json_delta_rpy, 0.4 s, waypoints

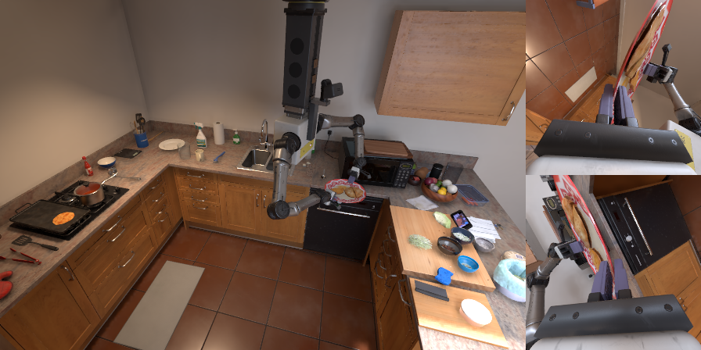R 335 -57 209, 25 82 -52, -16 -49 -85, 8. L 373 192 211, -3 -86 -51, -1 -51 86, 7. Base. Camera 679 -1489 1280, -45 71 -54, 84 54 1

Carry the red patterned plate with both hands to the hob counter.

{"right": {"position": {"x": 0.1, "y": 2.1, "z": 1.7}, "rotation": {"roll": -0.8, "pitch": -0.1, "yaw": 0.6}, "grip": 0.00}, "left": {"position": {"x": 0.8, "y": -2.4, "z": 0.6}, "rotation": {"roll": 1.0, "pitch": -0.4, "yaw": -0.1}, "grip": 0.00}, "base": {"forward": -104.6, "left": -33.1, "turn_left": 8.3}}
